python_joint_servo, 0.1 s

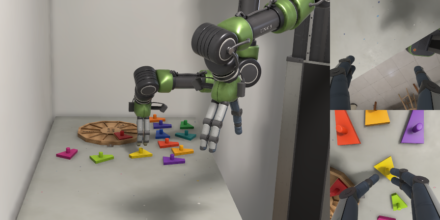R joints 36 -6 99 -40 -98 -84, 311 -477 57, 0 -1 -100, 72 70 -1, 24, tips 0 -21 145, 12 20 146, -12 20 147. L joints -16 75 2 11 -115 17, 683 29 276, 0 0 -100, -100 0 0, 126, tips 0 75 145, 12 -74 147, -12 -74 147. Torso joints 756. Base. Camera 1763 577 680, -80 -53 -28, -56 83 3
right.servo_j([0.630, -0.097, 1.721, -0.704, -1.716, -1.472])
right.gripper.move(0.024)
right.move_thumb(0.000, -0.021, 0.145)
right.move_index(0.012, 0.020, 0.146)
right.move_middle(-0.012, 0.020, 0.147)
left.servo_j([-0.278, 1.302, 0.042, 0.196, -2.013, 0.301])
left.gripper.move(0.126)
left.move_thumb(0.000, 0.075, 0.145)
left.move_index(0.012, -0.074, 0.147)
left.move_middle(-0.012, -0.074, 0.147)
torso.move(0.756)
base.move(0.000, 0.000, 0.000)

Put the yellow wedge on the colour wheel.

right.servo_j([0.627, -0.094, 1.713, -0.694, -1.726, -1.456])
right.move_middle(-0.012, 0.021, 0.147)
